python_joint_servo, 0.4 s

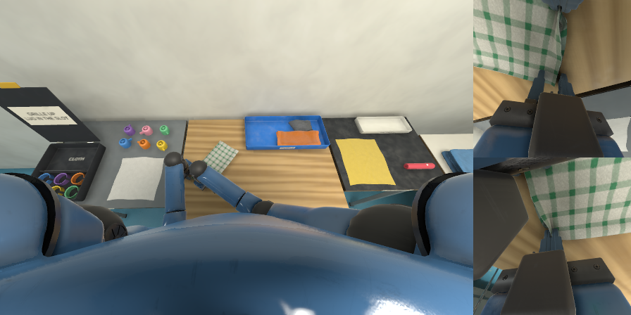R joints -54 17 74 0 -91 -1, 349 157 796, 0 0 -100, 82 -57 0, 3. L joints 10 -6 102 4 -92 -135, 408 257 794, 7 -5 -100, -81 58 -9, 30. Torso joints 722. Base. Head 0 63. Camera 92 -1 1628, 46 0 -89, 0 -100 0
right.servo_j([-0.947, 0.297, 1.294, -0.002, -1.589, -0.012])
right.gripper.move(0.003)
left.servo_j([0.170, -0.111, 1.782, 0.064, -1.607, -2.353])
left.gripper.move(0.030)
torso.move(0.722)
base.move(0.000, 0.000, 0.000)
head.move(-0.001, 1.099)

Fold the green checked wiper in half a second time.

right.servo_j([-0.946, 0.299, 1.292, -0.001, -1.591, -0.012])
right.gripper.move(0.000)
left.servo_j([0.173, -0.113, 1.772, 0.071, -1.590, -2.357])
left.gripper.move(0.000)
head.move(-0.004, 1.097)
